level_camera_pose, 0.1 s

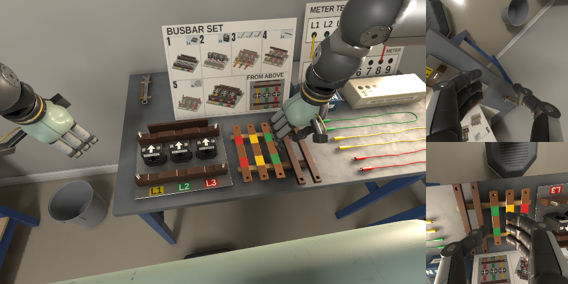R 196 447 314, -6 100 -1, -99 -6 -12, 29, tips 0 -24 144, 23 23 147, 0 23 146, -23 23 146. L -340 418 303, -9 94 32, -74 -28 62, 54, tips 0 37 145, 23 -35 147, 0 -35 147, -23 -35 147. Base. Head -9 56. Camera 592, 0 83 56, 100 0 0
R549612329494600499401494488029t500500500i500500500m500500500r500500500 L415604326491594532426472562054t500500500i500500500m500500500r500500500 B500500500 E500500

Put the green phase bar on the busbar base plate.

R549614330494600499401494488029i500499499r500499500 L415605326491594532426472562054 E501500
